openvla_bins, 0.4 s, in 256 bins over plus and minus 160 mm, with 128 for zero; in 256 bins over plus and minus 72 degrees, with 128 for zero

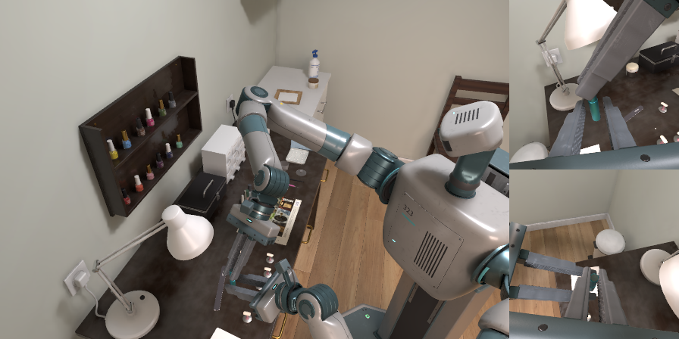R -59 265 904, -39 91 14, -76 -40 52, 12. L -52 301 929, -71 6 70, 58 -50 64, 30. Camera 1094, 0 -79 -62

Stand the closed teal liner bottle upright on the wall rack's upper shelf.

131 106 141 129 134 129 14 165 125 91 128 128 128 96
